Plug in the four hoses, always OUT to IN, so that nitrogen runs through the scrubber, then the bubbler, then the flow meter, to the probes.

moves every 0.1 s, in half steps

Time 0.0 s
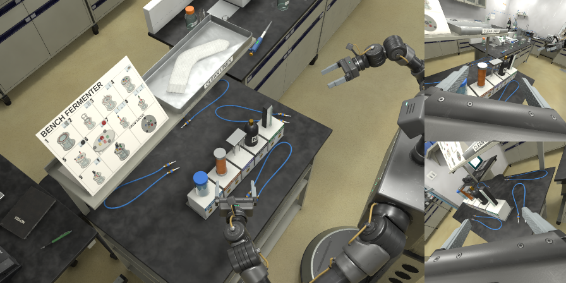C556 R594837555410541482496534594110e706840552 L494821426499520598600506500110e529840318

hold
hold
R497504497
R495506495502498500500
R495506495502498500460
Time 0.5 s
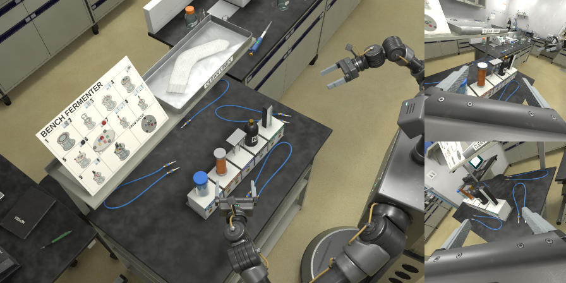C556 R593838554411541481495533594103e706840552 L494821426499520598600506500110e529840318

R497504497502498500460
R497504497502500500460
R497504497502500500460
R498502498500500500461
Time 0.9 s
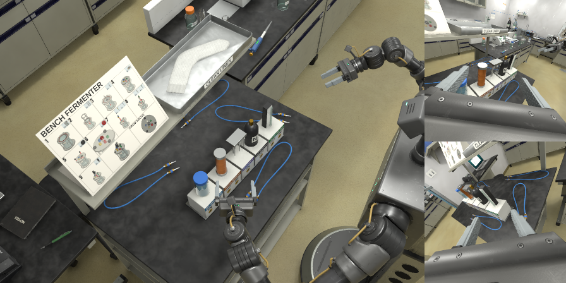C556 R592839554411541481495532595059e706841552 L494821426499520598600506500110e529840318

hold
hold
hold
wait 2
B500500502
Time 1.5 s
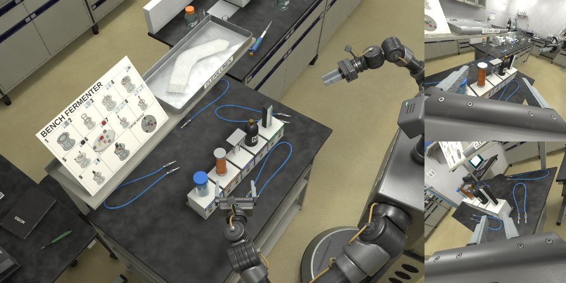C556 R592839554411541481495532594031e706841552 L494821426499520598600506500110e529840318

B500500511
B500500527
R498500500 L499500496 B500500546
R495498497 B500500559
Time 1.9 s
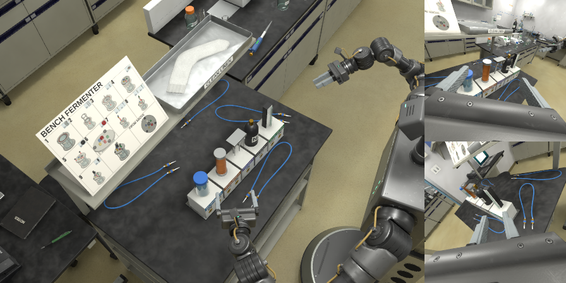C556 R580839548413540473486533594031e696841555 L494821412490521597599506509110e536840310

B500500566
B500500566
B500500561
L502498500 B500500549
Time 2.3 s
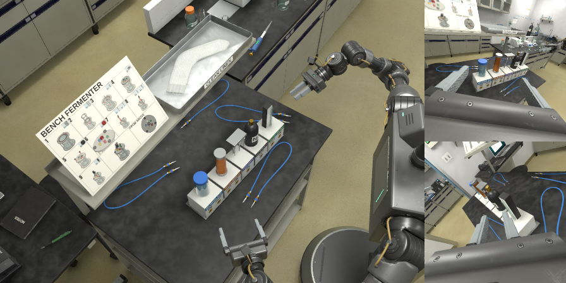C556 R556839533419541458470532590031e668841562 L496821383472520594596506527110e557840291

B500500532
R502500502 L502500502 B500500515
R503500503 L501500506
hold
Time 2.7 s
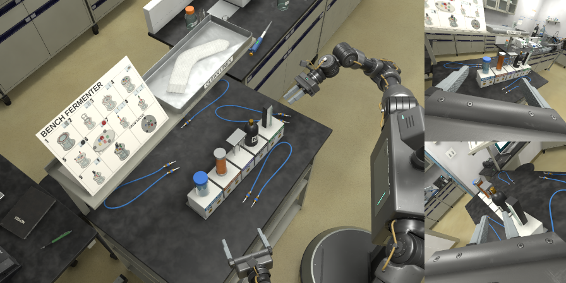C556 R551839529421541454466532588031e659841563 L498821377468520593595506531110e565840285

R502502502
hold
hold
hold
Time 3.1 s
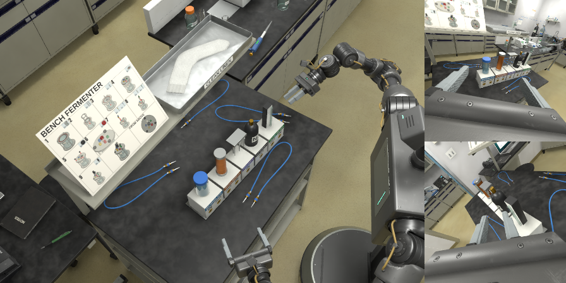C556 R551839530421541454466532588031e660841563 L498821377468520593595506531110e564840286

hold
hold
R498508491502498500500
R494518482504494499500
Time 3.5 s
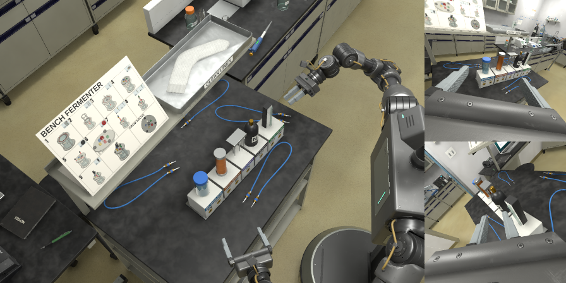C556 R551840529421541454465532588031e660841563 L498821378468520593595506531110e564840286

R489532467509488498500
R482542455511484496500
R475556439513480497500
R469564429515478497500
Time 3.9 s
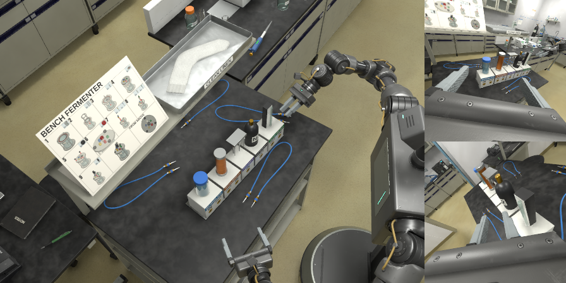C556 R547850518428547448455525586031e654841564 L498821378468521593595506531110e564840286

R466568424515478499500
R463566422515478499500e423544478
R462566417515478499500e417554469
R462564417514478501500
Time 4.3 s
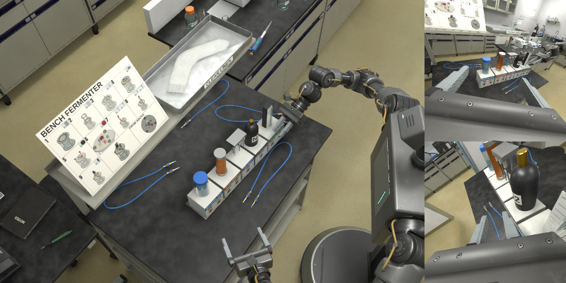C556 R539864502437552443442517580031e639849560 L498821378468521593595506531110e564840286

R461564419514480501500
R461562421512482501500
R461562419512482501500
R462562417512482501500
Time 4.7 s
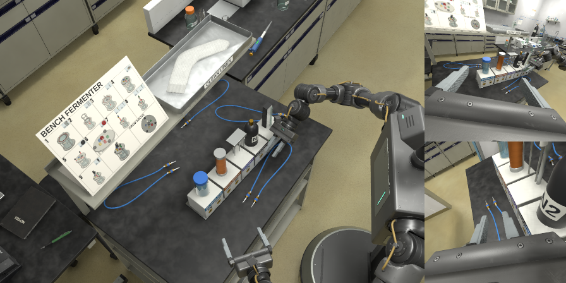C556 R531877485444557440431510572031e623858550 L498821378468521593595506531110e564840286

R462560417512482503500
R462560417510480502500
R463558418510480500500
R465556420510482500500e439526435
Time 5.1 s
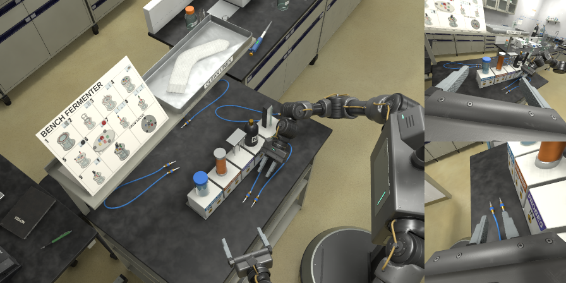C556 R523889468453561437422504562031e610865538 L498821378468521593595506531110e564840286

R469550427510484502500
R477542439508486502500
R483528457506490501500
R490518473504494499500
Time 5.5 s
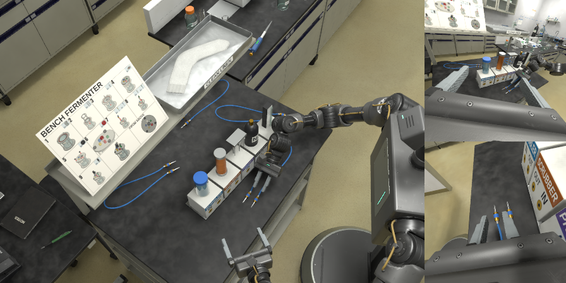C556 R518897456458564436416500555031e601868528 L498821377468520593595506531110e564840286

R494508488
hold
R500500500
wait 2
R497514493
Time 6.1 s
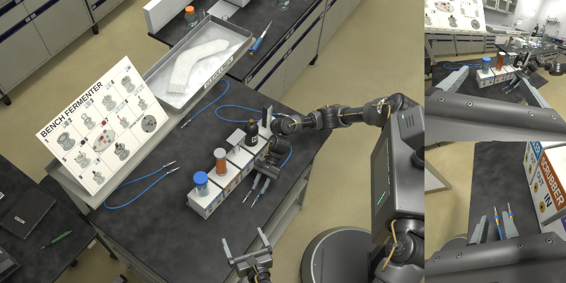C556 R518898455458565436416500555031e599868527 L498821378468520593595506531110e564840286

R495528487
R492544480498500502500
R490548479
R493542484
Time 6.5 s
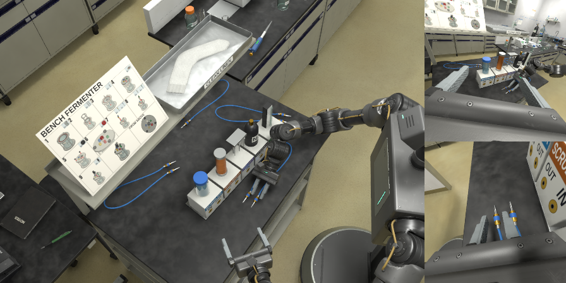C556 R516906452458564435416500554031e600871523 L498821378468520593595506531110e564840286

R495528493
hold
R500504500
hold
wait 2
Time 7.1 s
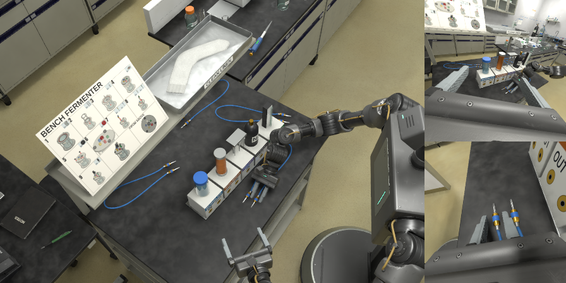C556 R516909451458564435416500554031e600872521 L498821378468520593595506531110e564840286

R500504500
R500506500
R500508500
R500506500
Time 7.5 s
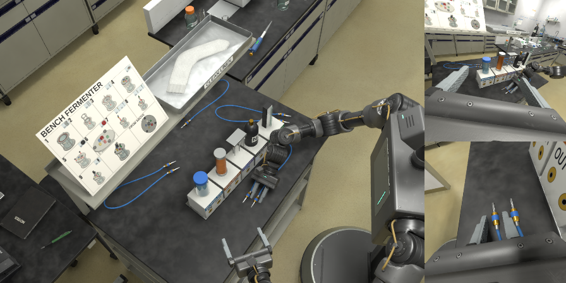C556 R516911451458564435416500555031e601872521 L498821378468520593595506531110e564840286

R500508500
R500500500
hold
hold
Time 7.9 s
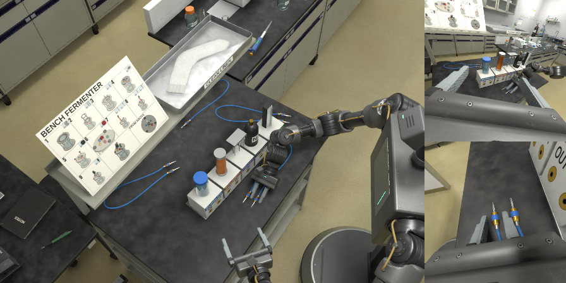C556 R516911451458564435416500555031e601872521 L498821378468520593595506531110e564840286

hold
hold
hold
R500500500500500500469
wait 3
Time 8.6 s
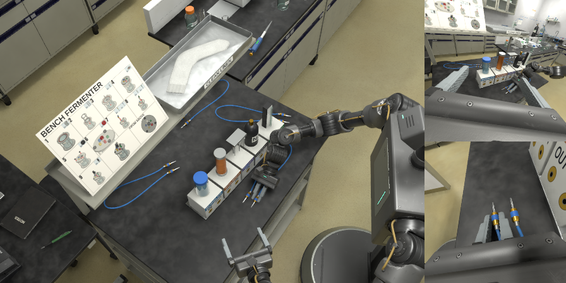C556 R516911451458564435416500555014e601872521 L498821378468520593595506531110e564840286

hold
hold
hold
R502492500 L492500506496498499500
R502484500 L482500516492496498500
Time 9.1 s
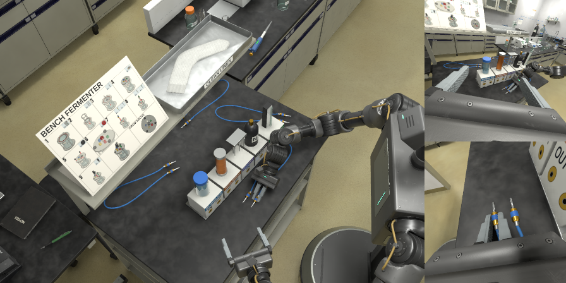C556 R516910451458564435416500554013e601872521 L497821378468521592595506531110e564840286

R493474496500504500500 L467500529487492495500
R484466490500510500500 L453500543483486494500
R470462477500518498500 L444502555479480493500
R459464466498526498500 L439506562477474493500
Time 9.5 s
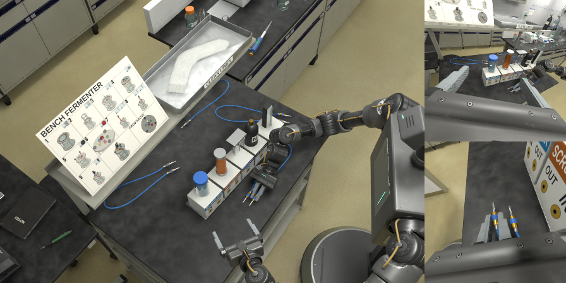C556 R513904449454564438420500560013e598872520 L489822386461533586592506539110e553835294

R449472455497532497500 L443510561479468493500
R445478454497538497500 L450514556482464496460
R448484457496540499500 L462518551488460497460
R454486461496540499500 L471522547492460500460
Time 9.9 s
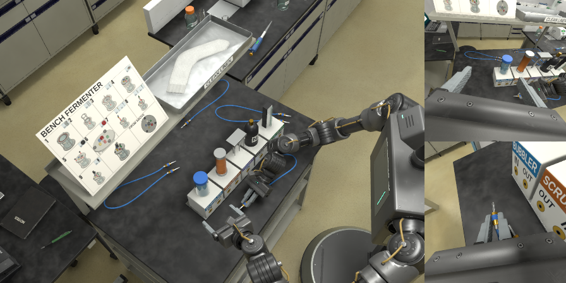C556 R502899440441564450437504578013e593874509 L478824397444544570580509559092e541831307

R460490468494540499500e500522436 L478526542494460501460
R467490474492540498500 L483528539495460503460
R474494480492542498500 L487532538497458503460
R479496485492542498500 L491536539499458506460
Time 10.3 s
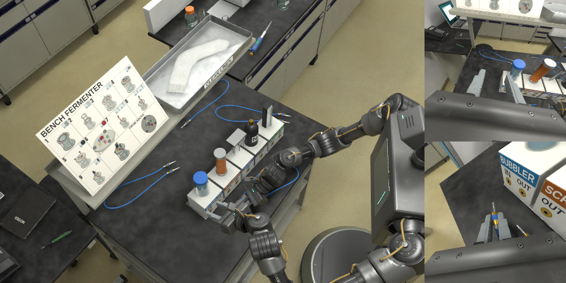C556 R495897434430563465461509592013e593877497 L474830406426545550560512579035e535833320

R483498492490540500500 L493542539498460508464
R487500495490540500500 L495548538498464508500
R490500498489540502500 L497550538499468506500
R494500499489538502500 L499552539501474506500
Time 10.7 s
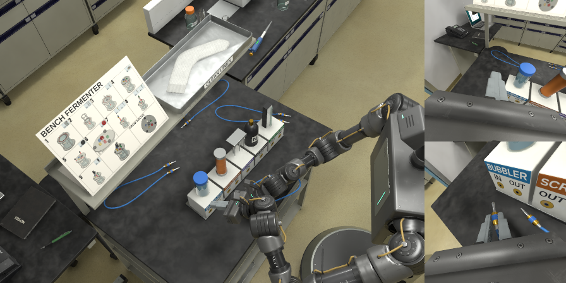C556 R492897432423561481489516598013e592878492 L473839414414542529538515591000e534839334

R498502502489538502500 L497554538501484504500
R497502503487540501500 L492556535
R497500503487540501500e471482475 L486554536502504498500
R499502504487540501500 L481556539501514496500
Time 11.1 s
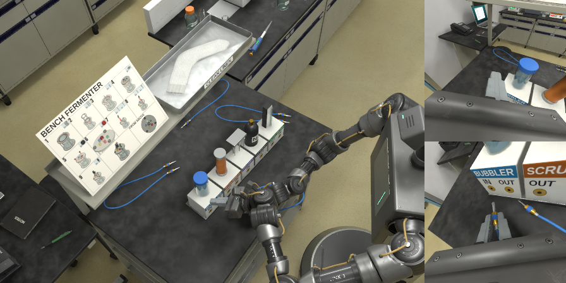C556 R491898433420560498515525596013e587875489 L471851422411540523531515594000e530830335

R499502504489538502500 L479552538502526492500
R499502504489538502500 L477548538502534490500
R500502502487540503500 L476540533501538488500
R500502500487540503500 L476534532499538485500
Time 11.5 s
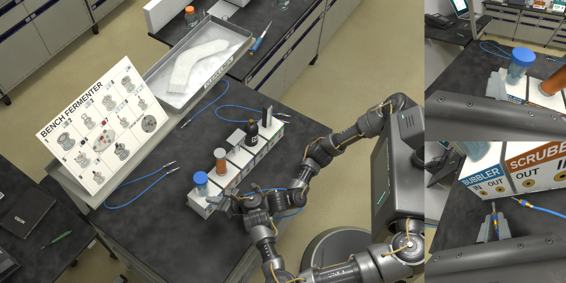C556 R491898433420559514540533586013e581870482 L466861430420545540550512586000e528824334

R495500503489536504500 L477528528499540485500
R490502506491532502500 L478526526499540485500
R488504509493524503500 L479522522497540487500
R483506511496518501500 L479520522495540487500
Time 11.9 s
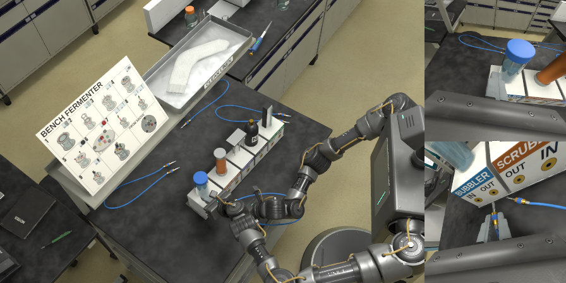C556 R489899434424559528557539572013e577866473 L461867435439553559572507569000e528822335

R484506515498510502500 L481520520492540488500
R487506513498504500500 L481518518492538488500
L481518518492536490500
R497500503 L481520518494532490500
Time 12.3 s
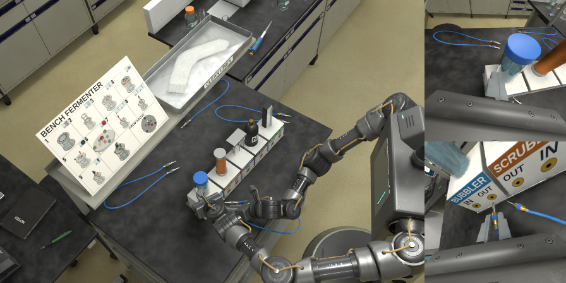C556 R487900437425559531560540569013e577866471 L457871439461561570588503546000e525817345

L485524519494526492500
L487530520495518493500
L489534520497512497500
L492538517
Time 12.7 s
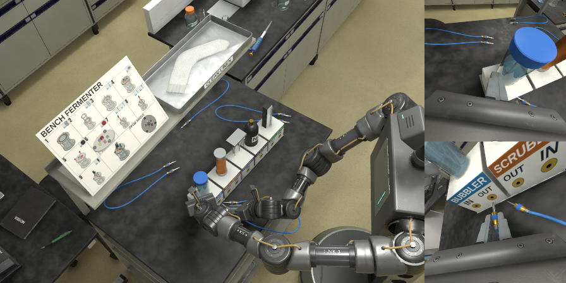C556 R487900437425559531560540569013e577866471 L454877443475564572594500533000e525816361

L495536511500500500500
L500534508
L501530506
L501524504
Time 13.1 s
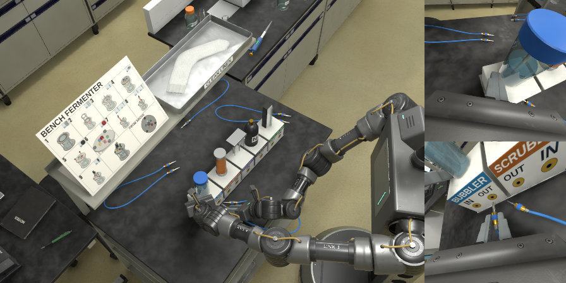C556 R487900436425559531560540569013e577866471 L453882444474563573594501533000e527819367

L504530501
L504534499
hold
hold
